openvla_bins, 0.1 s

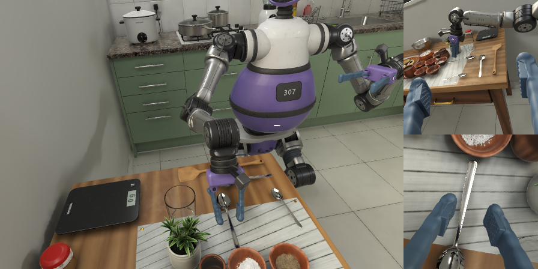R 69 202 609, 12 98 16, -99 13 -11, 34. L 503 -168 790, -91 32 -27, -40 -44 80, 100. Camera 1321, -6 -84 -55

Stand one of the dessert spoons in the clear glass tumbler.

129 134 131 128 128 128 88 128 128 128 128 128 128 255
